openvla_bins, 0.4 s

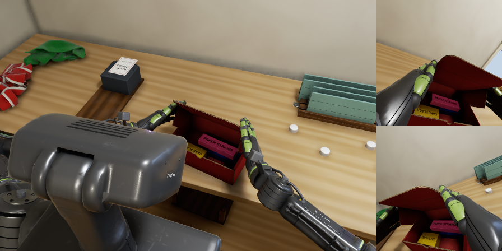R 105 56 900, -74 -9 66, 52 -69 50, 29, tips 58 105 72, 26 143 98, 4 153 102, -17 145 97, -41 123 85. L -19 18 944, 91 38 14, -23 77 -59, 26, tips 52 -108 70, 27 -143 97, 4 -153 102, -18 -144 98, -41 -122 86. Base. Camera 1618, -2 -71 -71

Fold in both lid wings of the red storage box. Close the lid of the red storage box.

141 155 136 125 151 51 81 126 128 128 128 127 129 128 128 128 128 128 128 128 127 129 112 147 145 178 119 191 82 127 129 130 128 128 128 128 128 128 128 128 128 129 128 127 128 128 128
